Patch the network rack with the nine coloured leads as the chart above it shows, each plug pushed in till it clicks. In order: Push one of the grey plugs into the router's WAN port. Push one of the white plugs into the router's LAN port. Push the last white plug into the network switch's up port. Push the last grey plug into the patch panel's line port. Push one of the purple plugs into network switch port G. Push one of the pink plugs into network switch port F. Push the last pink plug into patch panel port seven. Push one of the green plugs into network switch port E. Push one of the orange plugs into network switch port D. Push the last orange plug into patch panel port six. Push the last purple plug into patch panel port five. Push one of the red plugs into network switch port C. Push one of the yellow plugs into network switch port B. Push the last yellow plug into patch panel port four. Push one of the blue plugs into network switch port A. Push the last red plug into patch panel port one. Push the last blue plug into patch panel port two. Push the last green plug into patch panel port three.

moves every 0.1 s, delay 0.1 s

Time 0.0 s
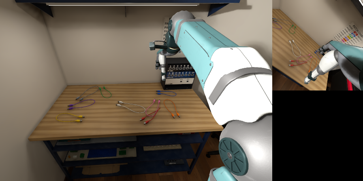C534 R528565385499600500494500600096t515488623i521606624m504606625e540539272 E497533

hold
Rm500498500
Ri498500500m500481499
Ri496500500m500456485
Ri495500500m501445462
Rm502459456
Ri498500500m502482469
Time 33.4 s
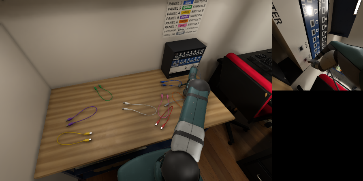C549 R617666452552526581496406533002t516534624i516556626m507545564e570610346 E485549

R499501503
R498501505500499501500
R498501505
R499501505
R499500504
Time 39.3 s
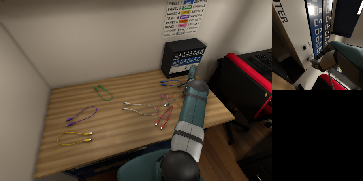C549 R617667454553528580495407536002t515534624i516557626m507545565e569612347 E485549

R500500504
R500499504
R500499503500500500500
R501499503t502507499i501492497
R502499503t503508498i502491496
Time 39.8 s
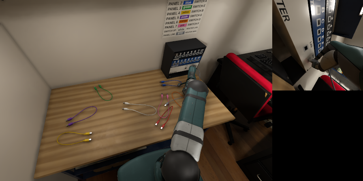C549 R617667456554528580494407537002t514534624i516556626m507545565e569613347 E485549

R502498502t503510497i502490496m500500499
R502498501t503510498i501492498m500500498
R501500501t503507498i500495498m500500499
R500503501
R499505501t502507498i501493497m500500501
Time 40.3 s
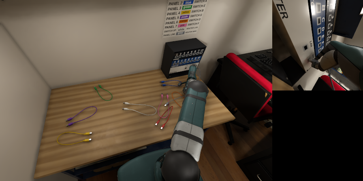C549 R618667457554528579494407537002t515534624i516556625m507545564e569613347 E485549

R498505502499500501500t502509498i501491497
R498505503498500501500t502510498i502490497m500500499
R498505503497500501500t502511497i502488496
R498505503t502512496i502487495
R497506504498499501500t502513496i503485495
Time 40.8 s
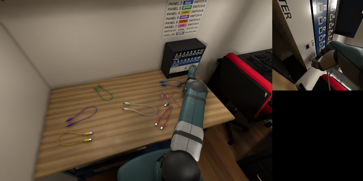C549 R617668457553531579495408539002t516534625i516557626m507545563e569614348 E485549

R497506504498499501500
R500501501500500500500
hold
hold
hold
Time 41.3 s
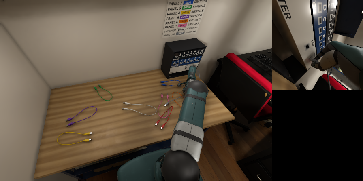C549 R618668457553531579495408539002t517534625i517557626m507545563e569614347 E485549

R499502502
hold
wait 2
R499503502
R498505503498500500500
R497507504
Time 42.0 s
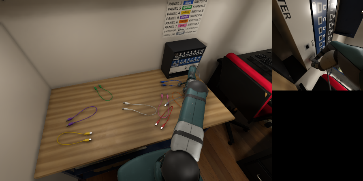C549 R618668457553531579495408539002t516534625i517557626m507545563e569614347 E485549

R496509504498499501500
R496510505497499501500
R497510506
R500501501500500500500t500514495
R501501501
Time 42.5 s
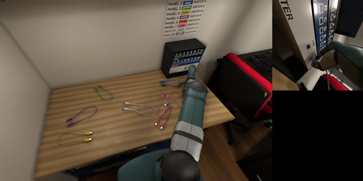C549 R617669458553532579495409540002t517534625i516558626m507545563e569614348 E485549

hold
hold
R499503502
R500503501
R500504502
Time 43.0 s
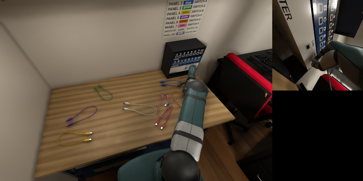C549 R617669457553531579495408540001t516535624i517558626m507545563e569613347 E485549

R499506502
R498508502498500501500
R498509503
R497510505497499501500
R497510506
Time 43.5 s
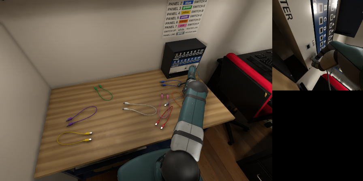C549 R617669457553532579496408540002t516535624i516559626m507545563e569614348 E485549

R501501501500500500500
hold
hold
hold
hold
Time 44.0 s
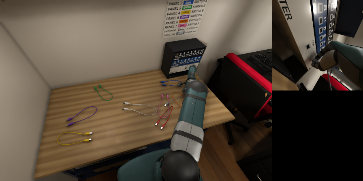C549 R617669457553531579496408539001t516535624i517559626m507545563e569614347 E485549

hold
hold
hold
R500504499
R500503497
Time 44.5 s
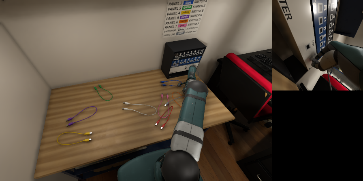C549 R617669457553531579496408539001t516535624i517559626m507545563e569614347 E485549

R500501494500501499500
R500499492501501499500
R500497493502500499500t501509498i500489496
R499497496502500499500t502505499i499493498
R499499498m500500501
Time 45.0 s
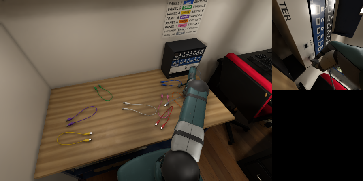C549 R617669454554530579495408538001t514536624i517558626m507545563e569612347 E485549

Rt503506498
Rm500500502
hold
hold
hold
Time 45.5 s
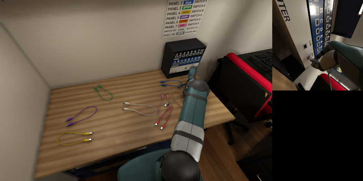C549 R617668453554529579494407537002t516535624i516558626m507545565e569612347 E485549

R500500501499501498500
R499500503497501495500
R497499504496502493500
R497499504496502492500
R499499504497502494500
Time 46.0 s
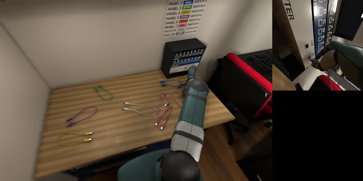C549 R617668454557528577489409541002t516535624i516558626m507545565e569612347 E485549

R500500504499501497500
R500499504500500499500
R500499503
R501499502
R502499502
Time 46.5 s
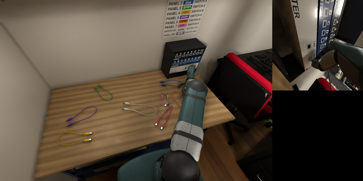C549 R617668456560526576485411543002t516535624i516558626m507545565e568613347 E485549

R502498502
R502498501
R502499501
R501502501t499506499m500499500
R499504501
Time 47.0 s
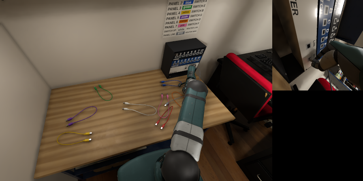C549 R618667457560526575485411543001t517535624i516557626m507545565e568613347 E485549

R498504501499500500500
R499504501498500501500
R500505502498500501500t501508497i501492497
R499506502498500501500t502510497i502491497m500501499
R498505502498500501500t502508497i501492497
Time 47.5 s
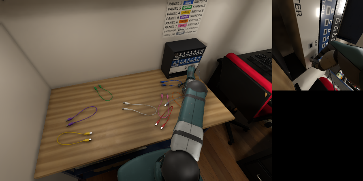C549 R617669458560529575486412545001t515535624i516557626m507544565e568614347 E485549

R499504502498500500500t502510497i501491497
R499503502499500500500t503511497i501490497m500500499
Rt504512496i502489496
Rt504513496i502488495
Rt505514496i502487495m500500499
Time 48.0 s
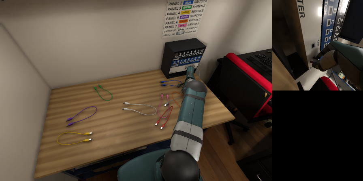C549 R617671458559532574486413548001t513535624i516557626m507545564e568614348 E485549

Rt505513496
hold
R500501500
R500500498
R500499496501500499500
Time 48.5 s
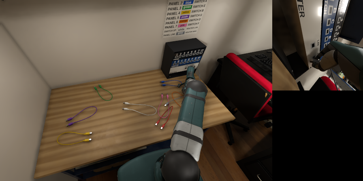C549 R617671458559532574487413548001t514535624i516556626m507545563e568613348 E485549

R500497494502500498500t503510497i501492497
R500495493503501498500t502507498i501495498
R500495494503500499500t501508498m500500501
R500495495503500499500t501507498
R500495497t500507498m500499502
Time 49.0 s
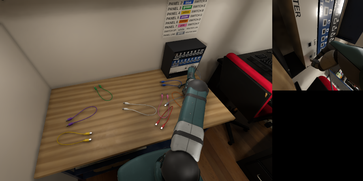C549 R618669455560529575486412545001t517535624i516558626m507545563e569612347 E485549

R500497498501500499500
hold
hold
hold
R499500501
R499500504
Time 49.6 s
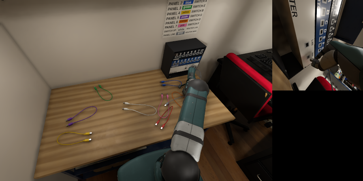C549 R618668453561526575485411543001t517535624i516558626m507544565e569611347 E485549

R500500505500500499500
R500499505
R499499506
R499500505
R500500504501500500500
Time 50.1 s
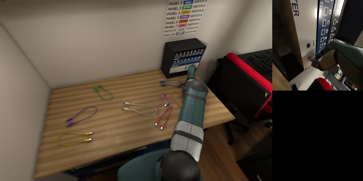C549 R617667456561526575484411543001t517535624i516558626m507544565e568613347 E485549

R500499504
R500498504
R501498503
R502498502
R503498502
